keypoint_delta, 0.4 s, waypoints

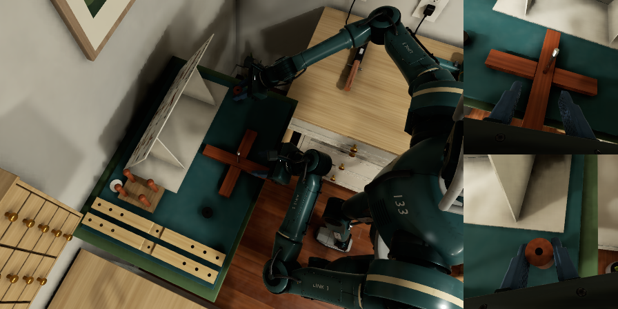R 1 1071 656, -70 71 5, 7 0 100, 30. L 67 1015 375, -65 72 26, 34 -3 94, 52. Base. Camera 1117, -1 93 37, 100 2 0

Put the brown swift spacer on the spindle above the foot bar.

R490450460504500510496500450 L463481471483501480545535476 B500500500
